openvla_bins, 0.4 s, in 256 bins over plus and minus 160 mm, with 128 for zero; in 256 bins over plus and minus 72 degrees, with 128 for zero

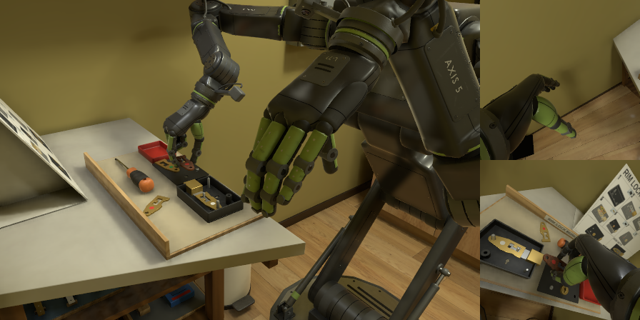R -127 1 898, -2 90 44, -85 21 -48, 15, tips 15 26 124, 16 66 125, 6 45 63, -10 43 56, -22 42 51. L 59 20 425, -2 90 44, 80 -25 55, 96, tips 15 12 123, 21 -106 124, 4 -106 125, -13 -107 122, -28 -104 102. Base. Camera 470, 2 -90 -44

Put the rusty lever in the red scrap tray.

89 100 182 128 135 132 0 127 129 127 128 128 128 128 128 128 128 128 128 128 128 128 128 128 128 128 128 128 255 128 128 128 128 128 128 128 128 128 128 128 128 128 128 128 128 128 128
